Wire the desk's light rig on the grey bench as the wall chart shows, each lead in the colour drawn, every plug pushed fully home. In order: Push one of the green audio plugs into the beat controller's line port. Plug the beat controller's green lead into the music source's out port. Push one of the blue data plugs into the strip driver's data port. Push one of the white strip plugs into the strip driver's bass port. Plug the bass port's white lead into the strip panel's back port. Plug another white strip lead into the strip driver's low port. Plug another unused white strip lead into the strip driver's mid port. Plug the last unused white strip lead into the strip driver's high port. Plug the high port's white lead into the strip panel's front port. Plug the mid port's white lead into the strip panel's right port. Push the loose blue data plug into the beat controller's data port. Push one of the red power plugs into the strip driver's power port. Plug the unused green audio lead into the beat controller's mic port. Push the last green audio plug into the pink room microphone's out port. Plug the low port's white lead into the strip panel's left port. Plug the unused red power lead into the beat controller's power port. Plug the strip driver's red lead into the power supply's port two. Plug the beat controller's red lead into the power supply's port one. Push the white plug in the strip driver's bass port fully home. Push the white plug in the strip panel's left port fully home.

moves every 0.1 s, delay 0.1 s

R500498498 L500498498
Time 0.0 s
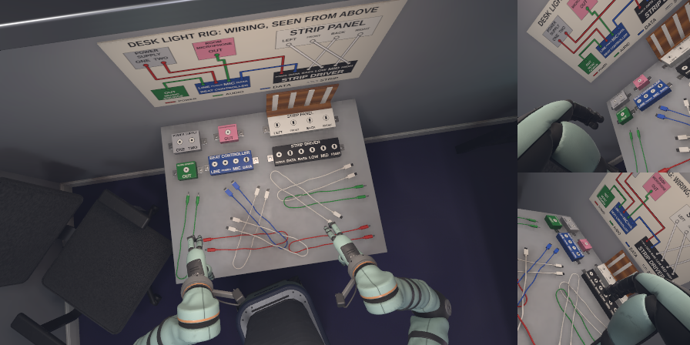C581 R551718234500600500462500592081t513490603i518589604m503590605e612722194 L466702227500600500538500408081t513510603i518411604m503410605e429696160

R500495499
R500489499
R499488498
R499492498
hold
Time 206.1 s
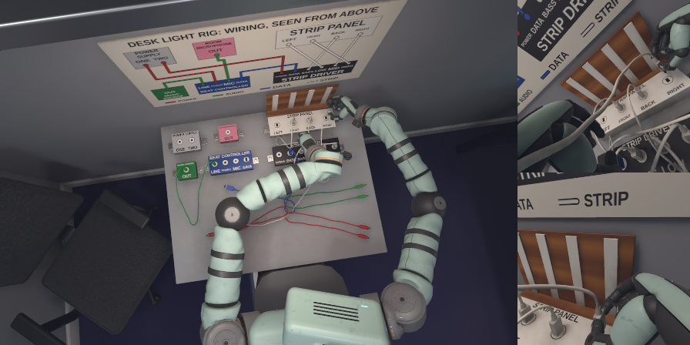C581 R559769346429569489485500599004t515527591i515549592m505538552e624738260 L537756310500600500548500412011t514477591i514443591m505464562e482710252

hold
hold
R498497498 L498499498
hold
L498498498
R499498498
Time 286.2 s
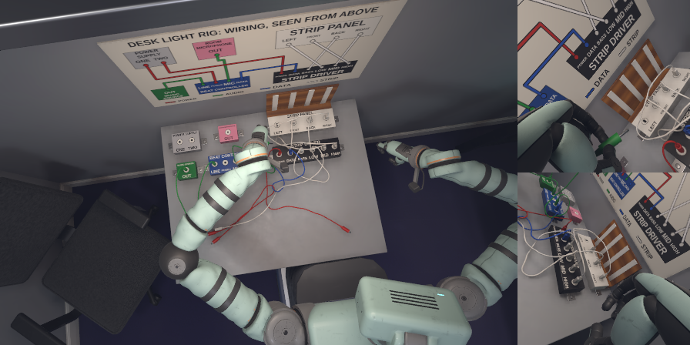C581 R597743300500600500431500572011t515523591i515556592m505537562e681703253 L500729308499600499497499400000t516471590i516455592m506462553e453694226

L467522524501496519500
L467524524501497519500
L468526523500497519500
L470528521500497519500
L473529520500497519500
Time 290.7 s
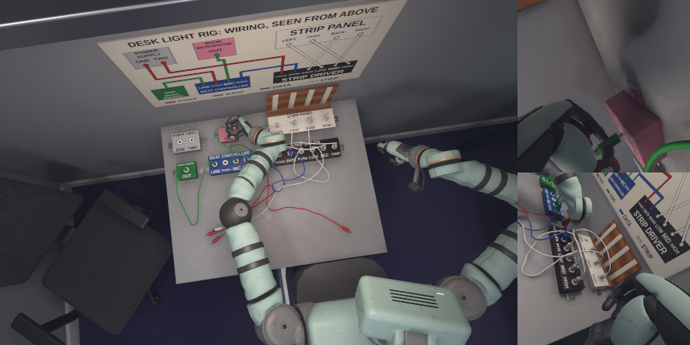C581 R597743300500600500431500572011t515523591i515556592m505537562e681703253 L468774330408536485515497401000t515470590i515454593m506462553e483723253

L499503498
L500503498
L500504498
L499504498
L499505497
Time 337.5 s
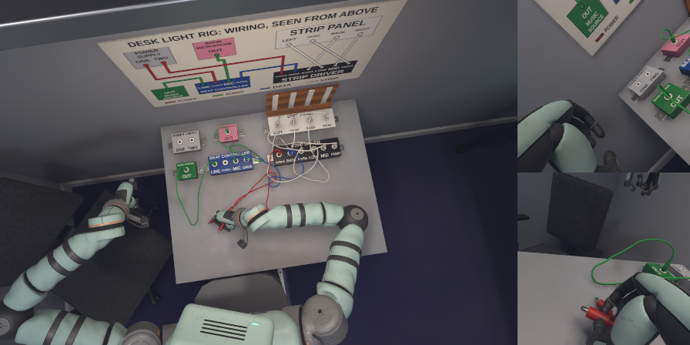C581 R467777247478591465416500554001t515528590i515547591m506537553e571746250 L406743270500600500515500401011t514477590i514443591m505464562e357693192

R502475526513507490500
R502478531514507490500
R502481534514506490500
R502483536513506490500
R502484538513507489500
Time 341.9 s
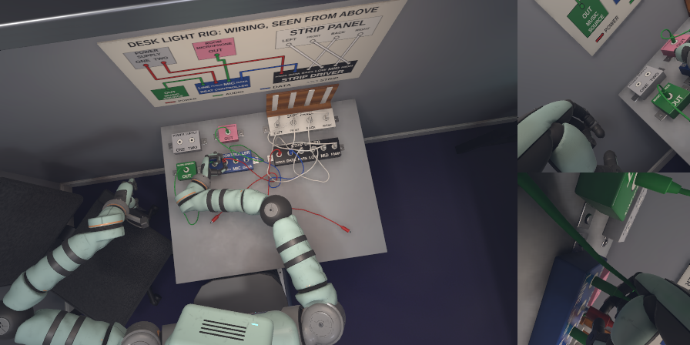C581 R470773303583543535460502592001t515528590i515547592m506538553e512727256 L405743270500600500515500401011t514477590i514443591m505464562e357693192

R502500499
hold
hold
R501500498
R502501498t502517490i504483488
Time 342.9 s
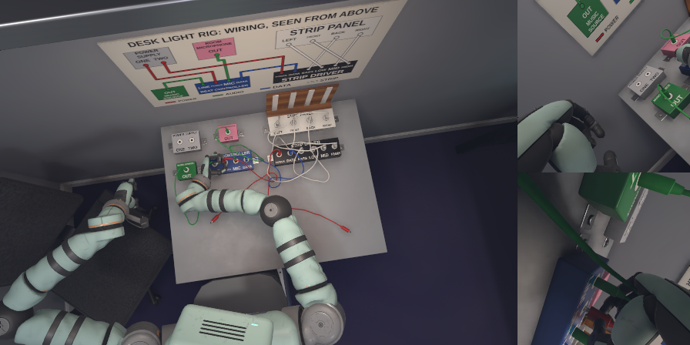C581 R470774303583543535460502592001t514529590i515547592m506538553e512727256 L405743270500600500515500401011t514477590i514443591m505464562e357693192

hold
R502501498502500500500t504520488i505480485
R502502497504500500500t505525483i506476479
R502503497504500500500t505526482i506476478
R503504497504500501500t505526481
R503504497504500501500i507475477
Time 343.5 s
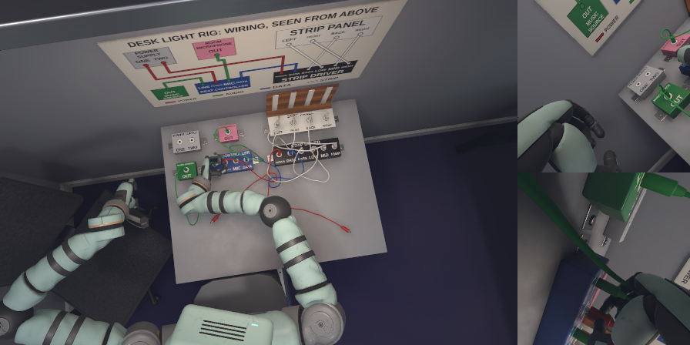C581 R470774303583541538460496592001t514529590i515547592m506538553e512728256 L405743270500600500515500401011t514477590i514443591m505464562e357693192

R502504497504500501500
R502504497
R502505498
R503506498
R503506498
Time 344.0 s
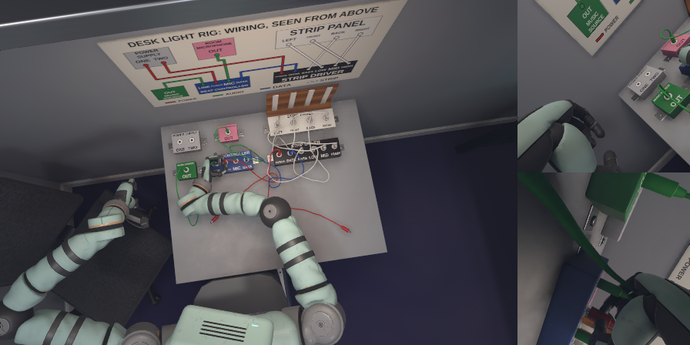C581 R470775303582541540460491591000t513530590i515548592m506538553e512729255 L405743269500600500515500401011t514477590i514443591m505464562e357693192

R502506498
R502506498
R502504498
R502504497
R502505498
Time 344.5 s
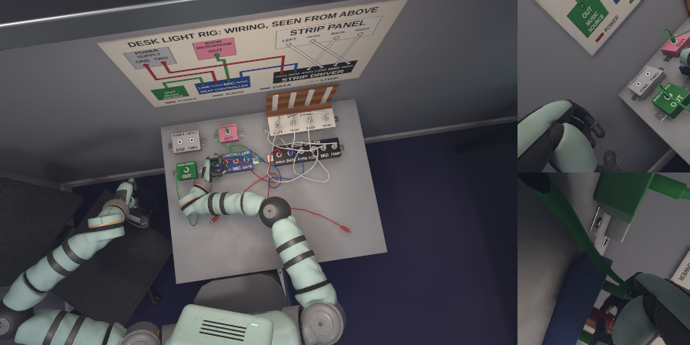C581 R470776303582541540460491591000t512530590i515548592m506538553e512730255 L405743270500600500515500401011t514477590i514443591m505464562e357693192

R502506498
hold
R503507498
hold
hold
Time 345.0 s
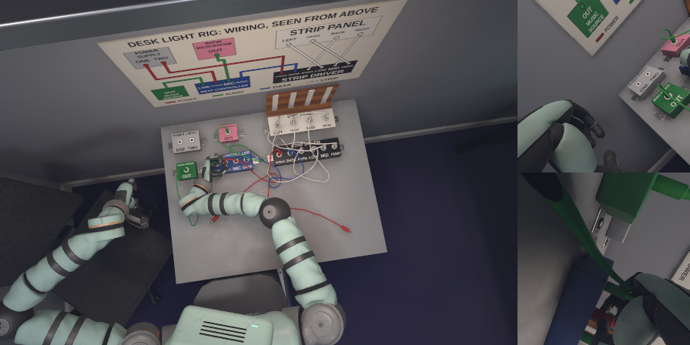C581 R470776303582541540460491591000t511531589i515549592m506538553e511730255 L405743269500600500515500401011t514477590i514443591m505464562e357693192

hold
R502502498t504514492i503484490 L491498495t500501500
R501499499t501500500i500499500 L480498487
R501498498t500499500i500501500 L476496476500501499500
R502497498500500499500t500499500i499502500 L480494467500503498500
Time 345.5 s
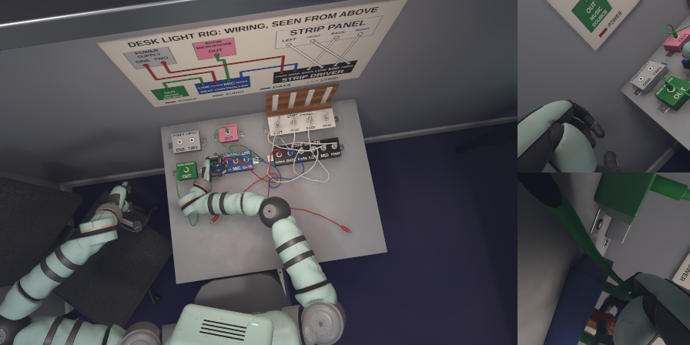C581 R470776303582541539460492591001t510530590i515549593m506538553e511730255 L399743266500600500514500401012t514478590i514443591m505464562e356693187

R502487498496499497500t500498500i500502500e499489502 L505493468500507496500
R502474498492499496500t500498500i500502500 L531492474500510494500
R506463497494500498500t501492501i499507499m500499504 L545493481500510493500
R510455495t502494501i499506499m500499506 L550495487500509493500
R515452494499501502500t503496500i500503499m500499506e518467508 L551496491499509493500
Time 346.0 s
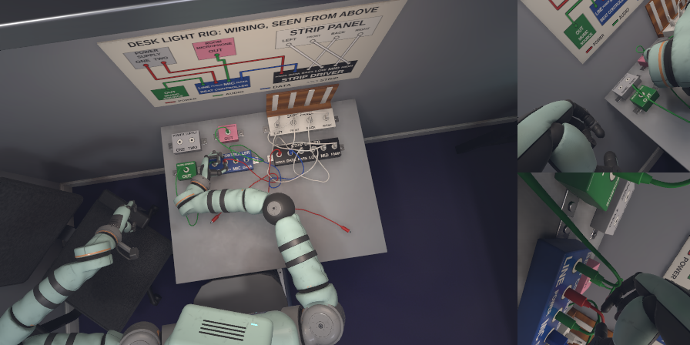C581 R471764302583541537459500591009t511524590i514555592m506537555e514723257 L410740252510600500500500400012t514478590i514443591m505464562e354692173

R521453493498502504500m500500505e520453506 L551496493499509494500e506495532
R528457491497503507500t502500500m500500504e525443502 L551497494499508494500
R534460490496504510500e535451500 L551498495499508494500
R539464490495504512500 L551498495499508494500
R542470490494504512500 L551499496499508495500
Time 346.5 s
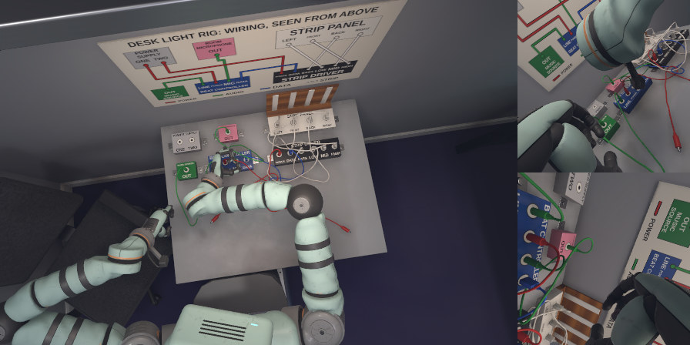C581 R485741298578553533462500592011t514522590i515556592m506536562e529698260 L437739249520598496484500401012t514478590i514443591m505464562e358689191

R544474490494504513500 L550501498499508495500
R546477489495505514500 L550503498499508494500
R548480488495505514500 L550505498499509493500
R549482488494505515500e562501483 L547508498499509493500
R550486489494505515500 L534510499499506495500
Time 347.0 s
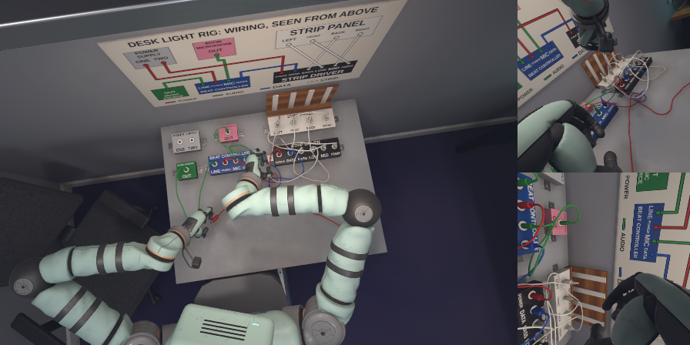C581 R509730292563574522468500595011t514522590i515556592m506536562e559687255 L465741248529595490469499405012t514478590i514443591m505464562e370690215

R550489489495504515500e559513474 L521511499499504497500
R550490489496504515500 L509507499
R550492489495505516500
R550494489495505516500
R549497489496505516500
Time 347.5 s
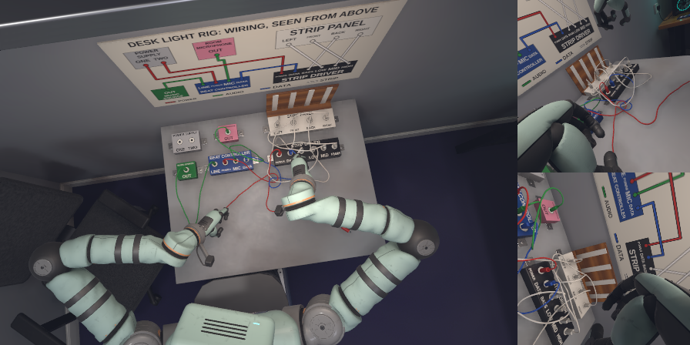C581 R536726286539591510475500597011t514522590i515556592m506536562e593692238 L473745248532594487464499407012t514478590i514443591m505464562e377694224

R547500489496504516500
R545502490496504516500
R542503491496504516500
R537505492497504516500
R526506494498503512500
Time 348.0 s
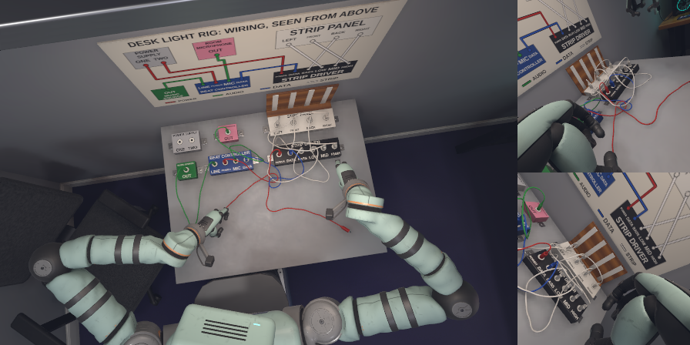C581 R560728280510600501482500598011t514522590i515556592m506536562e611691206 L473745248532594487464500407012t514478590i514443591m505464562e377694224

R515506496499502507500
R506504498500501503500
hold
hold
hold
R500498498
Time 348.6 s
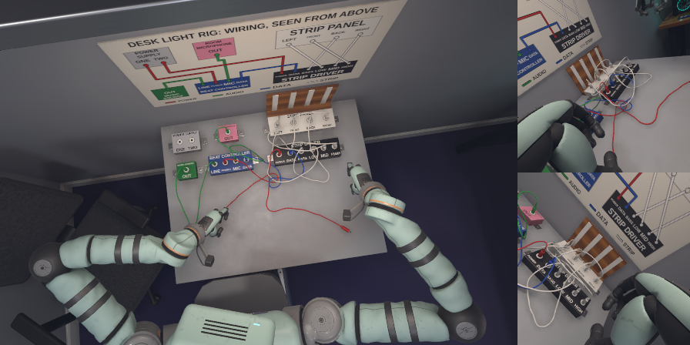C581 R566730279500600500484500599011t514522590i515556592m506536562e612689195 L473745248532594487464499407012t514478590i514443591m505464562e377694224

hold
L499499499
hold
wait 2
B498492500
B496479500
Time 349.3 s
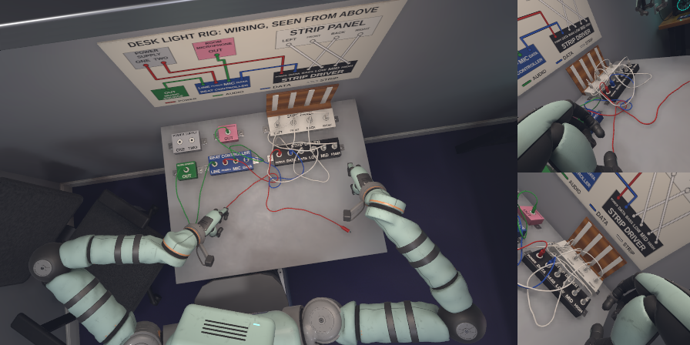C581 R566730279500600500484500599011t514522590i515556592m506536562e612689194 L473745248532594487464499407012t514478590i514443591m505464562e377694224

B493466500
B490454499
B489447499
B488444500
B488446500
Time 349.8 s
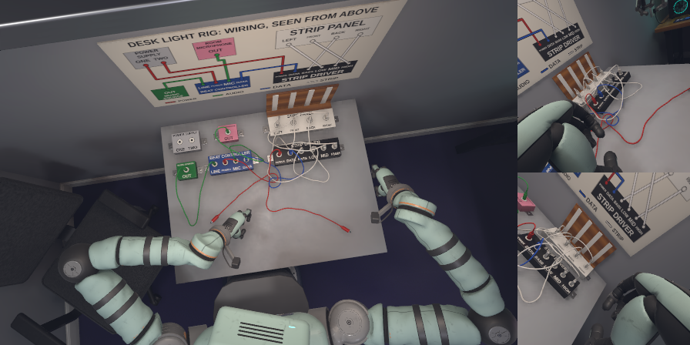C581 R587730277500600500485500599011t514522590i515556592m506536562e632689193 L494745246532594487464500407012t514478590i514443591m505464562e398694223

R496498499500500500500 B490453499
B492463499
R495497500 B495475500
B498489500
L495499499
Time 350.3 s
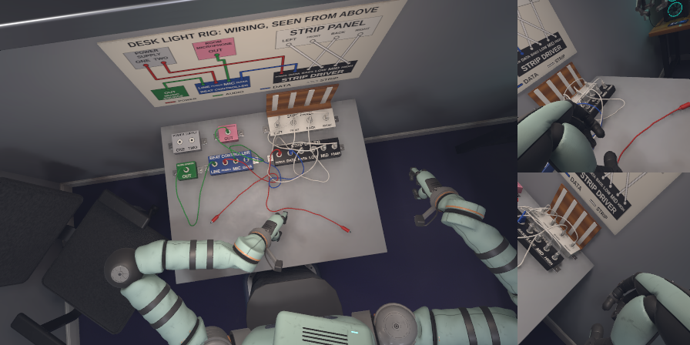C581 R611731276500600500485500599011t514522590i515556592m506536562e656689192 L518745245531594487464499407012t514478590i514443591m505464562e420695221

hold
hold
hold
hold
hold
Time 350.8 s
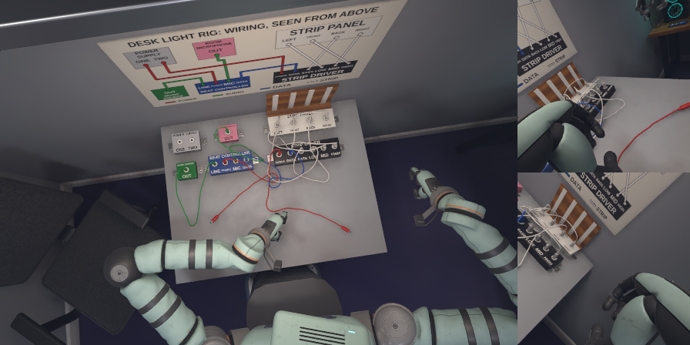C581 R610730276500600500485500599011t514522590i515556592m506536562e657689191 L517745245532594487464500407012t514478590i514443591m505464562e421694221

hold
hold
L509503499500502498500
L522507499499503497500
L533512500499504496500
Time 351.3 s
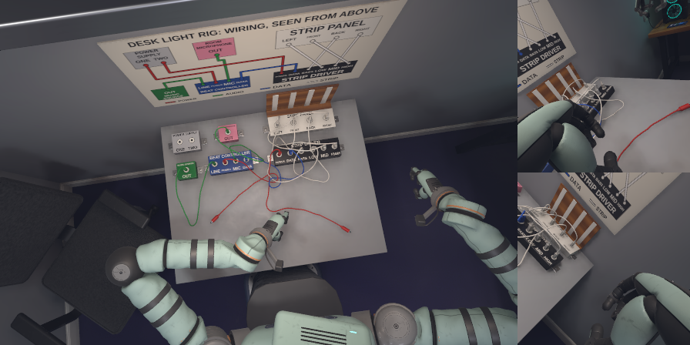C581 R611730276500600500485500599011t514522590i515556592m506536562e656689191 L519746245532594487463500407012t514478590i514443591m505464562e422696223

L541517500499504496500
L544519500499504496500
L544520500499503496500
L544521499499503496500
L543522499499503496500
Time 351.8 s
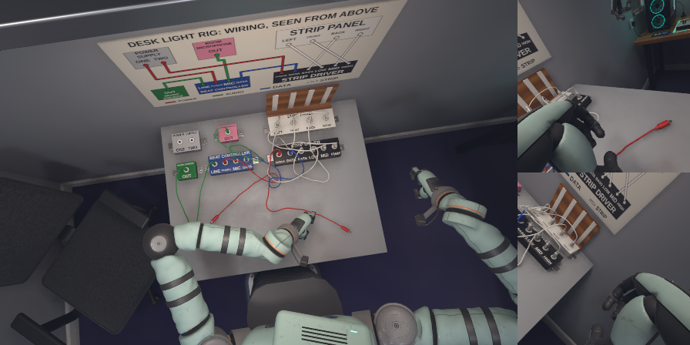C581 R611730276500600500485500599011t514522590i515556592m506536562e656689191 L541756245537591481456499410012t514478590i514443591m505464562e441707236

L541524500499503496500
L540527500499503496500
L537530500499503496500
L533532500499503496500e528531500
L522528499499502497500
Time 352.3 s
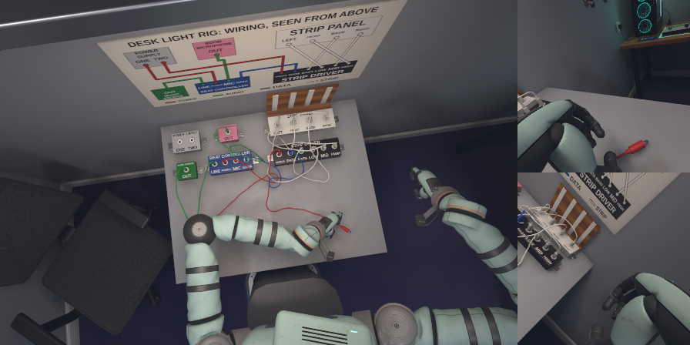C581 R611730276500600500485500599011t514522590i515556592m506536562e656689191 L564771246541588476450499413012t514478590i514443591m505464562e461723242

L510521499500501498500
L502511500
hold
L499499499
hold
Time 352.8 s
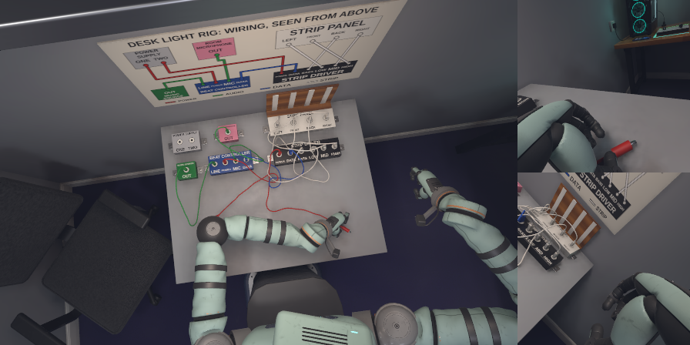C581 R611730276500600500485500599011t514522590i515556592m506536562e656689192 L571780246543586474448500415012t514478590i514443591m505464562e466731241

L500499498
L503504497
L506508496
L506510496501500500500
L505510496
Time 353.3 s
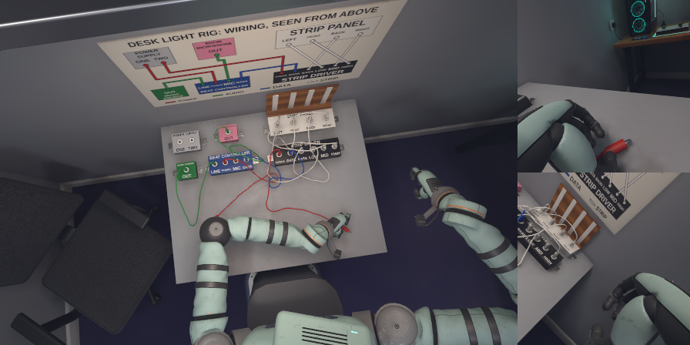C581 R611730276500600500485500599011t514522590i515556592m506536562e656689191 L573783245543587474448500415012t514478590i514443591m505464562e468734241

L502507497
L500504498
hold
hold
hold
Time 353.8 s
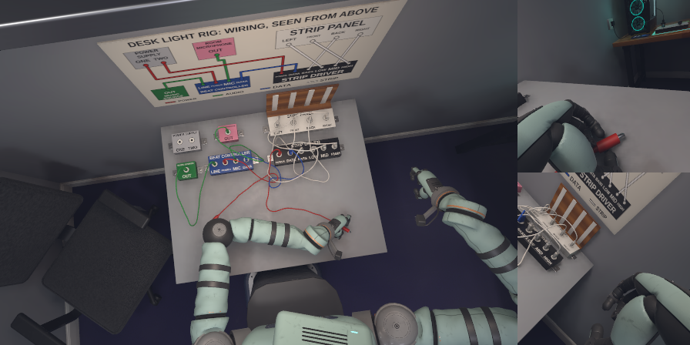C581 R611730276500600500485500599011t514522590i515556592m506536562e656689192 L574787244543587474448500414012t514478590i514443591m505464562e469737240

hold
Lt501495500i501505500
hold
Li501505500
Li500505500
Li500505500
Lt500499500i500505500
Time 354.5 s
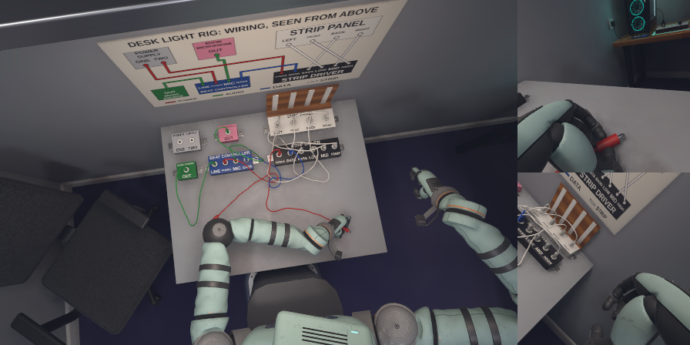C581 R611730276500600500485500599011t514522590i515556592m506536562e656689192 L574787244543587474448500414005t515473590i515449592m505464562e469737240

Li500499500
Lt500498499i501503498m500500499
Lt500495497i501506496m500500497
Lt501492496i502510495
Li502508496m500500497
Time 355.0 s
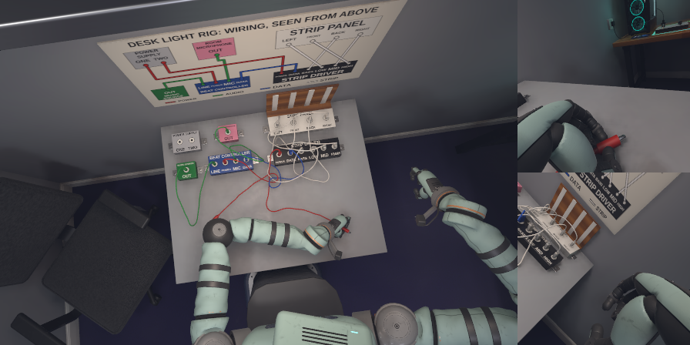C581 R611730276500600500485500599011t514522590i515556592m506536562e656689192 L574787244543587474448500414002t515472590i516452591m505464561e469737240

Lt501491496i502509496m500500497
Lt501490496
Li500510495m500500497
hold
R495499499500498500500 L499495499t502485492i499514491m500500497
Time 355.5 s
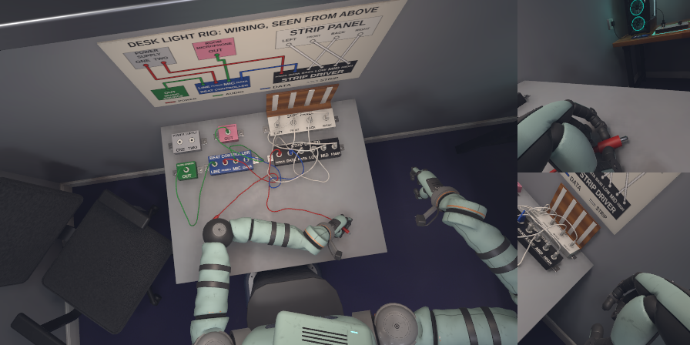C581 R611730276500600500485500599011t514522590i515556592m506536562e656689192 L574787244543587474448500414002t515472590i519453592m505464557e469737240

R486500500500494500500 L497489499t503483490i499515489
R473502502500490500500 L490477499500501501500t503482490i499516489
R459505503500488500500 L481463499501502502500m500499499e484465507
R449507504500488500500 L472457499502503504500t503483490m500499499
R447508504500489500500 L466457499504505506500
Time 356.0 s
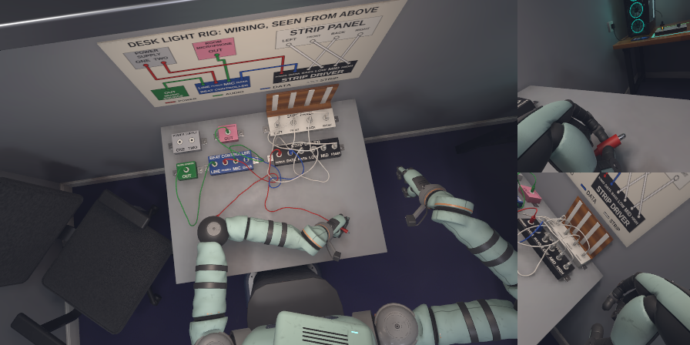C581 R600732277500600500472500596011t514522590i515556592m506536562e656691200 L570777244541587475447500415001t515472590i516453592m505463554e465729242

R447508504501490500500 L461462498505507508500
R448508503501490500500 L457467498505508509500
R448508503500490501500 L454472499506508509500
R448509504500491501500 L451478499507509510500
R448510504501491500500e470511542 L449483500508509510500
